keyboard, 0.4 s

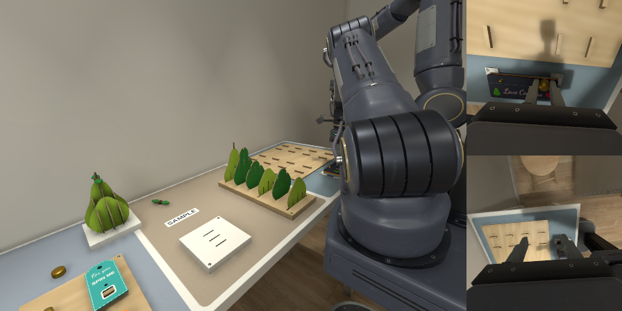R 472 137 937, 0 100 1, 67 0 -74, 67. L 404 313 795, 0 100 0, 74 0 68, 22. Base. Camera 343, -3 32 95, 100 8 0

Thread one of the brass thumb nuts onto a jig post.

L> d2 e48 x11
